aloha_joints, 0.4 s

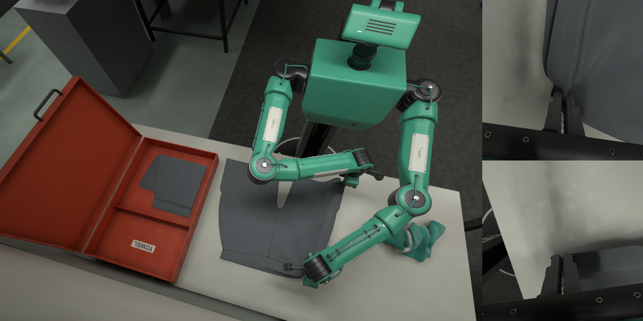R joints 83 3 -99 117 -103 82 25, 338 104 907, 0 7 -100, 100 -1 0, 4. L joints 82 1 -98 46 87 -82 -44, 736 6 859, -1 7 -100, -100 1 1, 5. Torso joints 645. Base. Camera 836 -203 1944, -43 -15 -89, -25 97 -4
[1.426, 0.017, -1.709, 0.806, 1.512, -1.423, -0.775, 0.04, 1.443, 0.058, -1.722, 2.038, -1.791, 1.429, 0.442, 0.04, 0.645, 0.000, 0.000, 0.000]

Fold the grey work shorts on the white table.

[1.465, 0.006, -1.730, 0.844, 1.485, -1.431, -0.726, 0.00, 1.495, 0.162, -1.643, 2.154, -1.724, 1.443, 0.440, 0.05, 0.645, 0.000, 0.000, 0.000]
